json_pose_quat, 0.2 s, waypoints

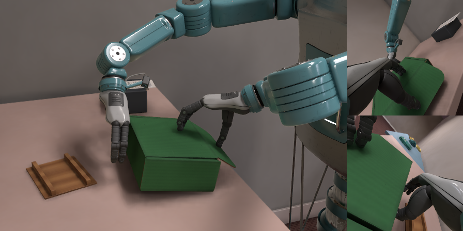R 629 -59 56, 11 8 -99, 8 99 9, 56, tips 15 11 124, 21 82 125, 4 82 125. L 427 -53 80, 38 -16 -91, -84 34 -42, 85, tips 15 2 125, 21 -98 125, 4 -99 125. Base. Camera 733 835 525, -24 -89 -39, -97 26 0
{"right": {"position": [0.629, -0.059, 0.056], "rotation": [0.055, 0.040, 0.997, 0.045], "gripper": 0.056, "thumb": [0.015, 0.011, 0.124], "index": [0.021, 0.082, 0.125], "middle": [0.004, 0.082, 0.125]}, "left": {"position": [0.427, -0.053, 0.080], "rotation": [0.118, -0.546, 0.810, -0.176], "gripper": 0.085, "thumb": [0.015, 0.002, 0.125], "index": [0.021, -0.098, 0.125], "middle": [0.004, -0.099, 0.125]}, "base": [0.000, 0.000, 0.000]}

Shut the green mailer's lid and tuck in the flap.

{"right": {"index": [0.021, 0.082, 0.126], "middle": [0.004, 0.083, 0.125]}, "left": {"position": [0.417, -0.054, 0.084], "rotation": [0.114, -0.547, 0.813, -0.165], "gripper": 0.086, "thumb": [0.015, 0.004, 0.124], "middle": [0.004, -0.098, 0.125]}}
